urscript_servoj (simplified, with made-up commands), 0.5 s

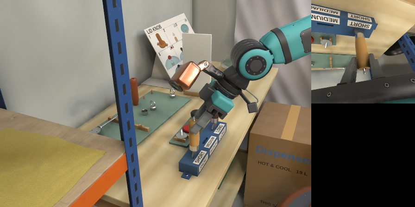R joints -44 -20 132 -1 31 1, 420 348 133, 44 41 -80, -69 72 -1, 28. Camera -19 897 545, 66 -61 -44, -70 -71 -6
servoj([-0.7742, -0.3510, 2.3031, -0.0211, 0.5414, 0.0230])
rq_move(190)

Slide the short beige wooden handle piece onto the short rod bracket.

servoj([-0.7760, -0.3493, 2.3018, -0.0267, 0.5489, 0.0276])
rq_move(156)
